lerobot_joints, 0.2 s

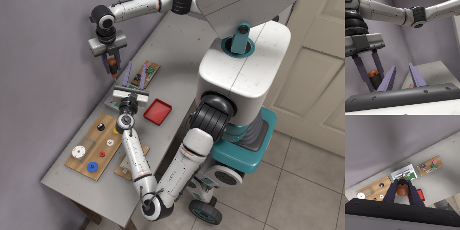R joints 97 -9 -85 51 91 -95 94, 527 82 995, 6 1 -100, -55 -84 -4, 33. L joints 9 49 -26 122 -55 28 -84, 430 46 1019, 37 -93 5, -91 -37 -20, 46. Torso joints 346. Base. Camera -59 656 1887, 25 -47 -85, -88 -47 -1
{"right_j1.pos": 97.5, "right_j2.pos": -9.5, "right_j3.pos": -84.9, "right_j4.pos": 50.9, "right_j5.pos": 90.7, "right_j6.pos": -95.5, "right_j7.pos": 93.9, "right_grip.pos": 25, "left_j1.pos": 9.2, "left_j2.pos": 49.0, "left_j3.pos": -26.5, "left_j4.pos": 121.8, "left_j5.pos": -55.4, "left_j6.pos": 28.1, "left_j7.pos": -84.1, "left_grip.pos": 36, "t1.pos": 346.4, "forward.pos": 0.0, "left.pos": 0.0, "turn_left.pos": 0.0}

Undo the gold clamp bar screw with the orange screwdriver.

{"right_j1.pos": 97.5, "right_j2.pos": -9.4, "right_j3.pos": -85.2, "right_j4.pos": 51.2, "right_j5.pos": 90.8, "right_j6.pos": -95.5, "right_j7.pos": 124.1, "right_grip.pos": 0, "left_j1.pos": 8.9, "left_j2.pos": 48.9, "left_j3.pos": -26.4, "left_j4.pos": 121.7, "left_j5.pos": -55.4, "left_j6.pos": 28.2, "left_j7.pos": -84.5, "left_grip.pos": 36, "t1.pos": 347.7, "forward.pos": 0.0, "left.pos": 0.0, "turn_left.pos": 0.0}
